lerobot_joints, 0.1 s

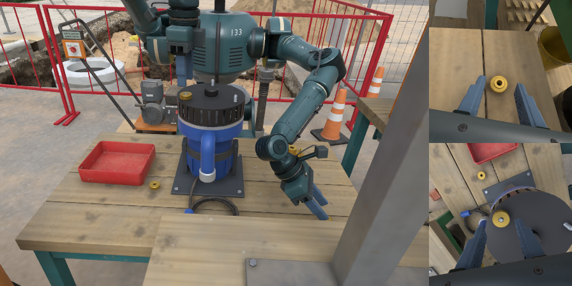R joints 139 12 -126 79 -39 85 147, 470 -68 1040, 0 -1 -100, -99 16 0, 44. L joints 93 18 -124 64 -111 86 127, 606 287 764, 19 68 -71, 96 -27 0, 44. Torso joints 263. Base. Camera 1110 24 1260, -85 -2 -53, -4 100 3
{"right_j1.pos": 139.2, "right_j2.pos": 12.4, "right_j3.pos": -125.6, "right_j4.pos": 78.7, "right_j5.pos": -39.4, "right_j6.pos": 84.7, "right_j7.pos": 147.3, "right_grip.pos": 40, "left_j1.pos": 93.4, "left_j2.pos": 17.6, "left_j3.pos": -124.0, "left_j4.pos": 64.4, "left_j5.pos": -111.0, "left_j6.pos": 86.4, "left_j7.pos": 126.9, "left_grip.pos": 40, "t1.pos": 263.3, "forward.pos": 0.0, "left.pos": 0.0, "turn_left.pos": 0.0}

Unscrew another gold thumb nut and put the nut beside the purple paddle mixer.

{"right_j1.pos": 139.2, "right_j2.pos": 12.4, "right_j3.pos": -125.6, "right_j4.pos": 78.6, "right_j5.pos": -39.3, "right_j6.pos": 84.8, "right_j7.pos": 147.3, "right_grip.pos": 40, "left_j1.pos": 91.7, "left_j2.pos": 17.5, "left_j3.pos": -124.5, "left_j4.pos": 62.6, "left_j5.pos": -111.6, "left_j6.pos": 84.7, "left_j7.pos": 126.7, "left_grip.pos": 40, "t1.pos": 263.0, "forward.pos": -0.1, "left.pos": 0.0, "turn_left.pos": 0.0}
